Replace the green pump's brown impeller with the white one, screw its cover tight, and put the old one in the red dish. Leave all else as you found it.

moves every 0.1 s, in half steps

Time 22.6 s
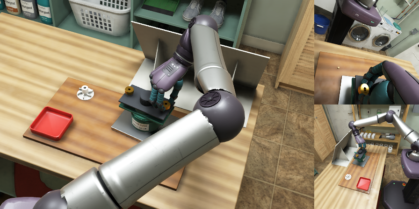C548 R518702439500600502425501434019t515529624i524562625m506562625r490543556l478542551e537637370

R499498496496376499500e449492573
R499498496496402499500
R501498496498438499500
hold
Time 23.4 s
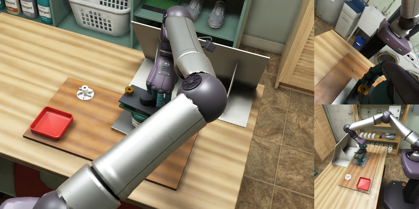C548 R518702439500600500472500404019t516529624i524562625m506562625r490543556l478542551e529636380

hold
R501500496500504500500t500508498i499496499m500497499
Rt500499500i500499500m500499500
Rt500498500i500502500m500502500
R501498498500504500500t500496500i500504500m500504500
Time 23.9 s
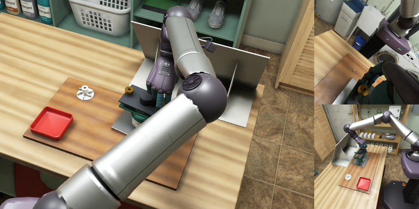C548 R518702439500600500470500405023t515526625i524563625m506563625r490543556l478542551e530635380

R501496498500520500500t500495500i500507500m500508500r500499502l500499502
R501492498500546500500m500507500r501497503l500499504
R501490498500586500500t500499500m500504500r500499506l500499503
R499490498502620501500t500501500r500499504l501498503
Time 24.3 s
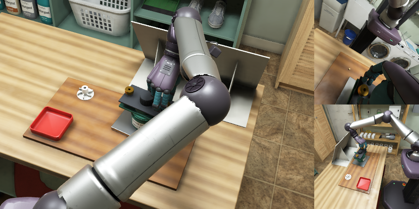C548 R518701439500600500445500417033t515522625i524570625m506570625r490540561l478540555e531635378

R499492498502644501500l501499503e544482415
R499494498502654501500r500500502l501499504e544470392
R499494498501660502500r500500502l500500503
R498496499501660502500r500500502
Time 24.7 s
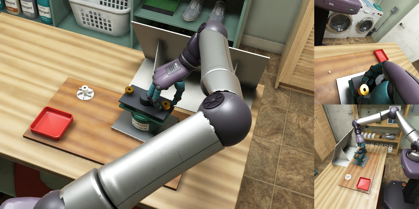C548 R518701439501600500401501484032t515523625i524570625m506570625r490540564l478539559e537631364

R498496499501662502500r500500502
R498496499501660502500r500500502
R499498498501660502500
R499500498502660501500l501500500
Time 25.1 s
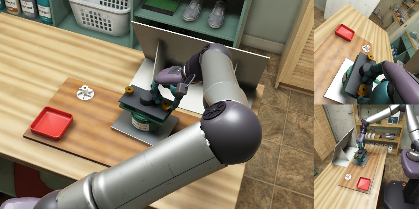C548 R518701439500600499424501565032t515523625i524570625m506570625r490540566l478539559e535617345

R497500497502660501500
R497500495502656499500
R499498496504630499500
R501496496505598497500
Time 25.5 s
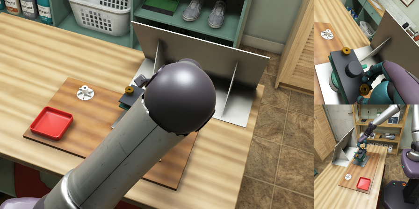C548 R518701439499600498494502600032t515523625i524570625m506570625r490540566l479539559e513597343

R503494497505574497500
R501496496502562499500e393460543
R501496498501558498500
R499496498501554498500e393476549
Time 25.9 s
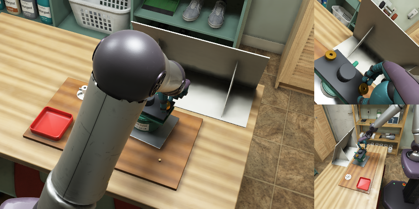C548 R518702438499600499529501596032t515523625i524570625m506570625r490540566l479539559e495589350

R498496499501552498500
R500494500502550499500e398490547
R501494498502550499500
R501496498501550498500e407502543
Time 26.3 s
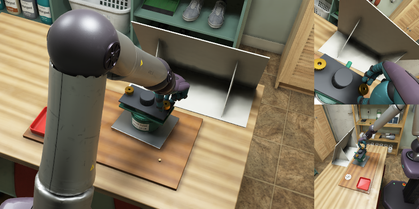C548 R518701439500600500554500584032t515523625i524570625m506570625r490540566l479539559e479587358

R501496498501550498500
R501496498500552500500e423510537
R501498498500568500500e417516544
R501498498500586500500
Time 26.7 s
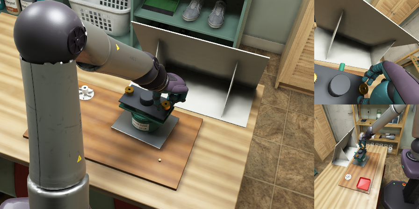C548 R518701438499600500577501563032t515523625i524570625m506570625r490540566l479539559e466588364

R502496499501602498500
R502496499501622498500
R502496499501638498500
R499498498501652498500e453574601
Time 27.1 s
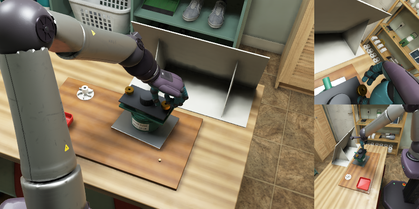C548 R519701439500600501600500502032t515523625i524570625m506570625r490540566l479539559e452594374

R496500499498656499500
R496502499499660502500
R497504497499660502500
R497504497499660504500
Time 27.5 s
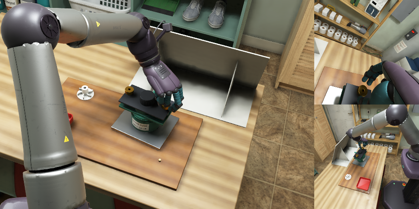C548 R519700439502600501566500425032t515523625i524570625m506570625r490540566l479539559e450607391

R497504497499658504500
R499508498501658504500
R501510498501654504500t500506500i500495500m500496500
R501512498500634506500
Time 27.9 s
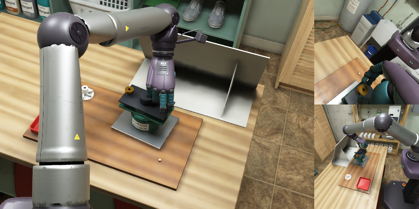C548 R518701439503600501487501401027t515526625i524567625m506568625r490540566l479539559e461620403

R501510496500604506500t500505500i500495500m500496500
R501508496500566506500t499500500i500495500m500496500
Ri500495500m500496500
Ri500495500m500496500
